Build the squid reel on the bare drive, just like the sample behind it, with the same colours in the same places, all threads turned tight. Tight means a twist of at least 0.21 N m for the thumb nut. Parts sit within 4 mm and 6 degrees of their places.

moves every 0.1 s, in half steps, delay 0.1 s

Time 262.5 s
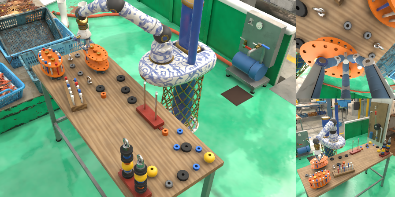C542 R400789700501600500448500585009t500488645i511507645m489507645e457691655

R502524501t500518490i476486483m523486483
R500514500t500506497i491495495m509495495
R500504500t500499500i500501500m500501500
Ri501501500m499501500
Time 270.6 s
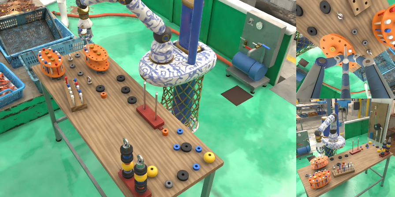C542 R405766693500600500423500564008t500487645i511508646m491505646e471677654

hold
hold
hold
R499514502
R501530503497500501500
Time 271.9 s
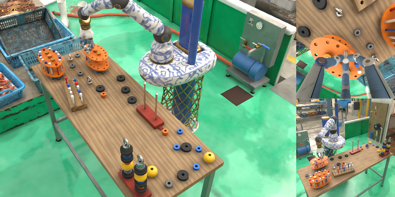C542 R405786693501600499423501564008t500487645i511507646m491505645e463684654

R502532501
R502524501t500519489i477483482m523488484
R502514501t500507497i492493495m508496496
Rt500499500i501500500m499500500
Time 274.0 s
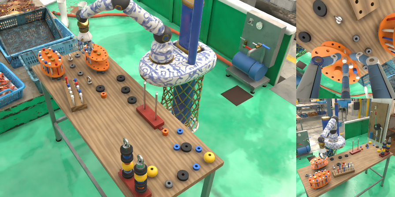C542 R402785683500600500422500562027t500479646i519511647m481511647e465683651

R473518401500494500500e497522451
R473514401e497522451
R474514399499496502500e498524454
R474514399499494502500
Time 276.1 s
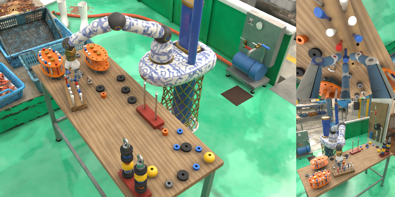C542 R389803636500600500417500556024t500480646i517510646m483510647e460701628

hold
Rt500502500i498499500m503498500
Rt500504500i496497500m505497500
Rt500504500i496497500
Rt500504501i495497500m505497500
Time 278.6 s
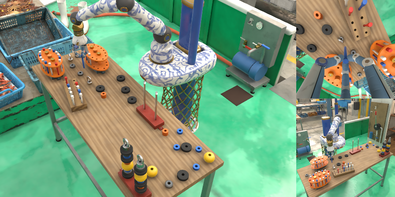C542 R401775664500600499417500556009t500487646i511506646m490506646e472680642

R536454587
R535460580
R524480560
R517502538
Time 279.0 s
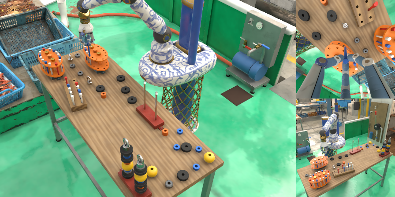C542 R409766682500600499417501556009t500487646i511506646m490506646e477673650

R505508518
R502504505
hold
hold
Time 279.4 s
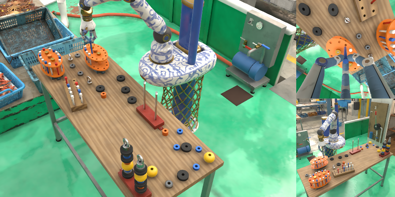C542 R411766687501600499417501556009t500487646i511506646m490506646e477673652

hold
R497514501503500499500
R496530500
R496540500t500524485i469481473m532483473
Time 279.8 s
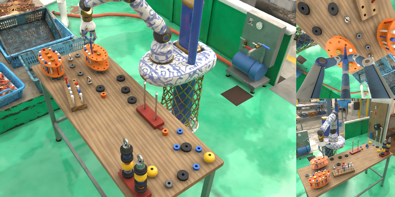C542 R411768687501600501417500556009t500487646i511506646m490506646e476673652

R499542502502500501500
R502546501e481516489
R500554500
R502566501
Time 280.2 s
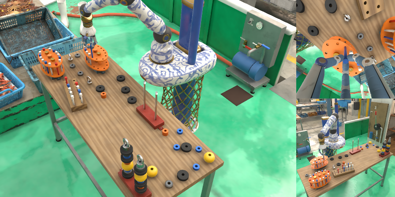C542 R411777687501600501417500556009t500487646i511506646m490506646e472676651

R504570502
R504560502
R502544501
R502532501
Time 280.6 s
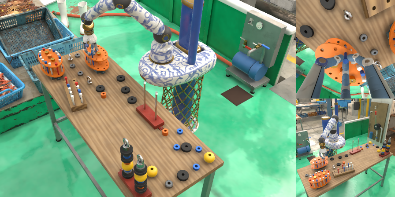C542 R411791687501600501417500556009t500487646i511506646m490506646e467681650

R502524501t500518489i475485481m525487481
R502514501t500507497i491494495m509495495
Rt500499500i500501500m499500500
Rt500499500i501501500m499501500
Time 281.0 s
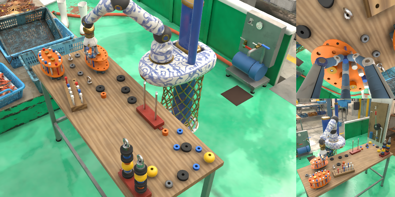C542 R411795687501600501417500556010t500486646i512506646m489506646e464683651

Rt500498500i501501500m499501500
R500502500i501501500m498501500
Rt500494500i505503500m494503500
Rt500492500i506504500m492504500
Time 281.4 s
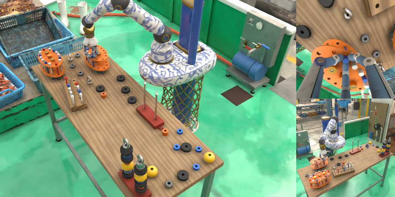C542 R411795687500600501417500556014t500484646i514507646m488507646e464683651

Rt500491500i507504500m492505500
Rt500493501i506504501m493504500
Rt500495501
Rt500498501i501501500m499500500
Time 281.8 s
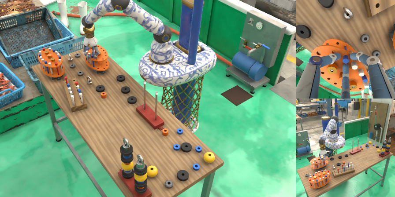C542 R411795687501600501417500556030t500477646i519511646m480512646e464684651

Rt500506498i491495496m511494496
Rt500516494i479488489m523487489
Rt500524488i471483481m530483480
Rt500517491i479488486m520488486
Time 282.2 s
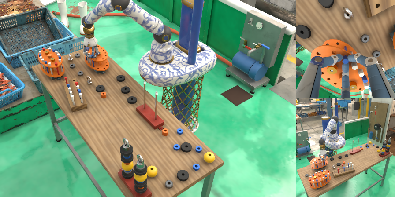C542 R411795687501600501417500556011t500485643i512506642m490505642e464684651

Rt500508496i486493492m512494493
Rt500502500i494497498m504498499
R502496501t500495502i502502502m496503503
Rt500494502i504503502m495504503
Rm495504503
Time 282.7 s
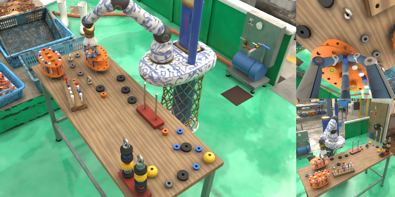C542 R411795687501600501417500556014t500483644i513507644m489506643e464683651

R500500500t500497502i505503503m494504503
Ri504502502
hold
R500490500
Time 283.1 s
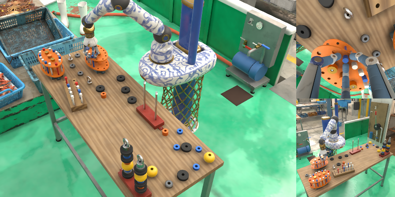C542 R411795687501600501417500556025t500478646i517510646m483510646e464683651

R500472500m499500500
R496458485500494500500
R491454459498484499500
R485466433498474499500
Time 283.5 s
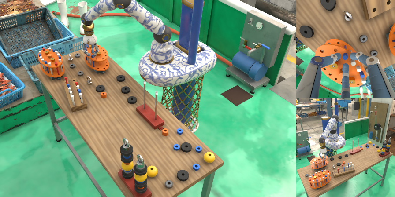C542 R411789685501600501416500554027t500478646i519510647m482511647e467681650

R482490414498466499500
R481506407500462500500
R480512404500460500500
R480512404498460499500
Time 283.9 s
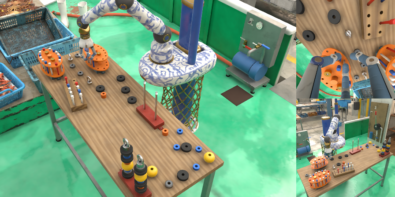C542 R407787668501600501405500531027t500478646i519510647m481511647e470680645

R482512405498462499500e500516465
R482510405500462500500
R481510403499460502500
R480510404497460501500
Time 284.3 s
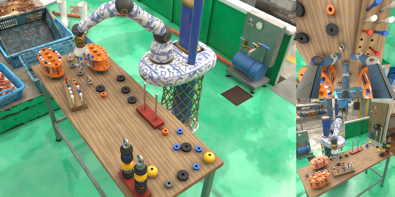C542 R403789648501600501400501503027t500478646i519510647m481511647e470683638

R481510407498462499500
R481512407498462499500
R481514407500462500500
R486518422499468502500
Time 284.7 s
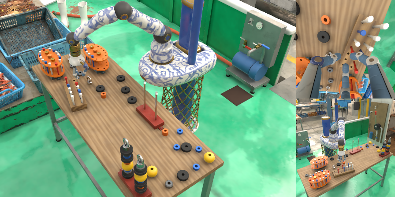C542 R399791628501600501403501475027t500478646i519510647m481511647e468688632

R492524449497480501500
R496522474497490501500
R497514492
R499504497500498500500
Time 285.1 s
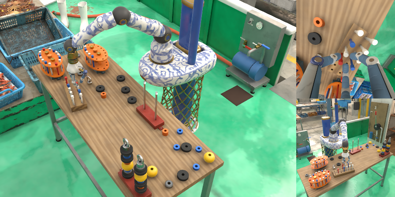C542 R397796619501600500407501463027t500478646i519510647m481511647e466693628

hold
hold
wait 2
R499514502t500502500i499500500m501499500
R498530504t500503499i496498498m505497498
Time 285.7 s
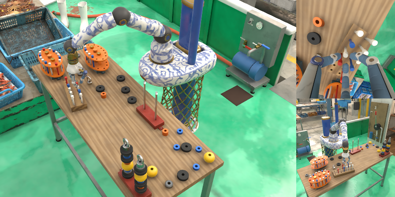C542 R397796619501600500407501462027t500478646i519510647m481511647e466693628

R499538502t500501500i499500500m501499500
R500532500
R502520501
hold
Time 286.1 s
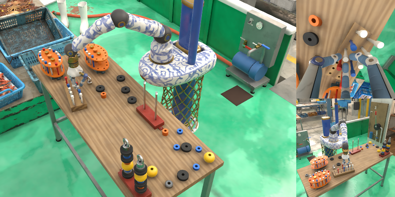C542 R396803619501600500407501462023t500480646i517510646m483509646e464697627

hold
Rt500502500i498499500m503499500
Rt500505500i496498500m504498500
Rm505498500
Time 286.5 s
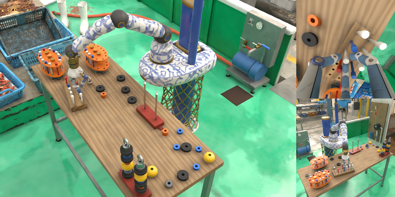C542 R397804619501600500407501462022t500481646i517510646m484509647e463697627

Rt500505500i496497500m505497500
Rt500505500i496497500m505497500
Rt500505500i496497500m505497500
Rt500505497i493496496m507496496
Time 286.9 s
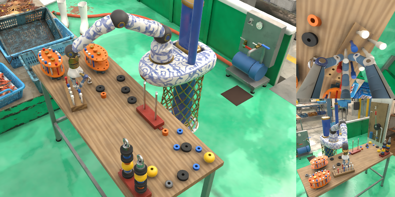C542 R397803619501600500407501462013t500486647i513508647m488507647e463697627

Rt500514491i481489487m520489486
Rt500523484i470483475m530483474
Rt500525484i469482474m531482473
hold
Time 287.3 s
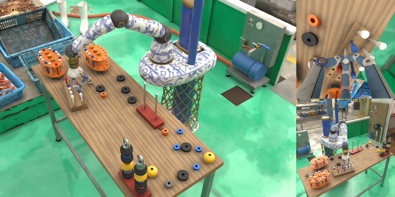C542 R397804619501600500407501462009t500488645i512507646m490506646e463697627

Rm530483474
Ri469483475
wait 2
R500482500
R500460500
R502434505500502500500
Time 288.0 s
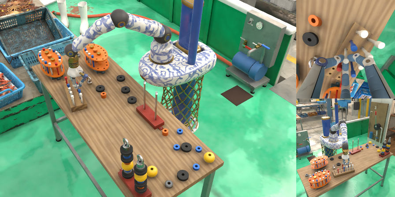C542 R396802619501600500407501462009t500488645i512507646m490506646e464696628

R505418518500504500500
R515424546500510500500e533450521
R525440574500518500500e534450528
R530454591500522500500
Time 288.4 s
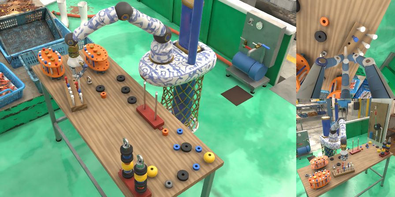C542 R399786626500600500406500467009t500488645i512507646m490506646e469688631

R532460599501524498500
R534462597501524498500
R532460597501524498500
R534460599501524498500
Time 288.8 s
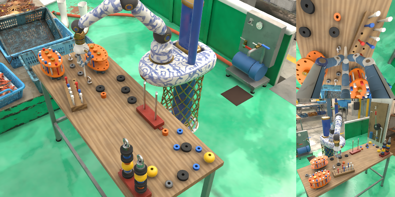C542 R406778645500600499401500484009t500488645i512507646m490506646e476678639

R534460599501524498500
R532460597501524498500
R532460597503524499500
R531462594503522499500
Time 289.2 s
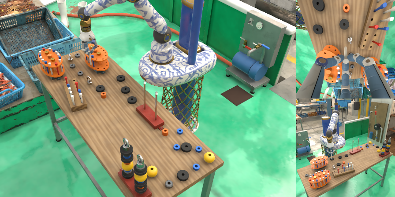C542 R413770665500600499400500501009t500488645i512507646m490506646e482671648

R530468587500520500500
R523488564500514500500
R512508538503510499500
R504512517
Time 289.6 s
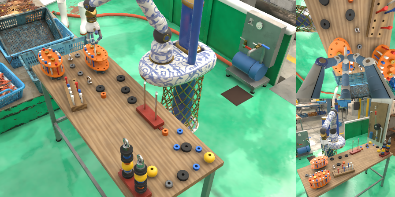C542 R418765681500600499401500513009t500488645i512507646m490506646e486667655

hold
R502500501500500500500
hold
hold
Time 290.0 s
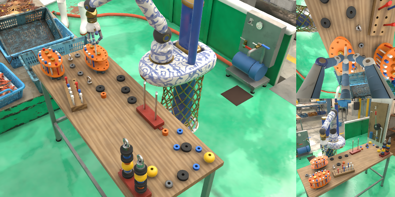C542 R419766683501600500401501515009t500488645i512507646m490506646e485668655

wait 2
Ri469482474m531484474
hold
R498502499
hold
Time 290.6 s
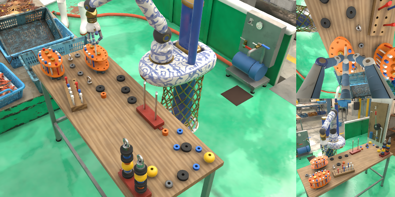C542 R419767682501600500401501515009t500488645i512507646m490506646e485668655

R500500500
hold
R500502500
R498514499501500498500
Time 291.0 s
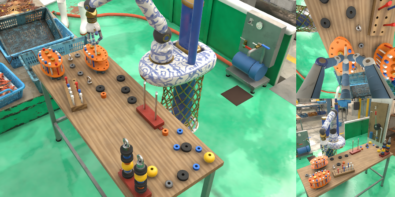C542 R419767682501600500401501515009t500488645i512507646m490506646e485668655

R496528500
R496538500501500498500e473516486
R497540501501500498500
R500548500
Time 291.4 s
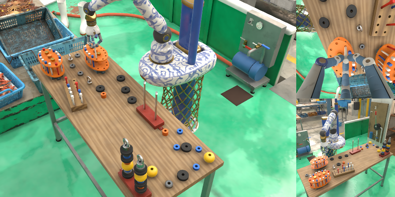C542 R418773682502600500401502515009t500488645i512507646m490506646e481670653

R500556500
R501564503
R502568501
R502558501
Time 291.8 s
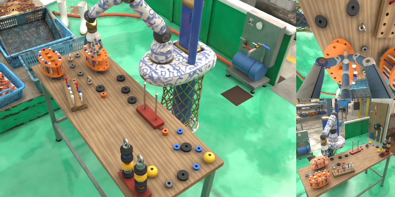C542 R418785682503600501401503515009t500488645i512507646m490506646e475674652

R502544501
R502532501
R502526501t500518490i475486482m524487482
R500514500t500506497i491495495m509495495
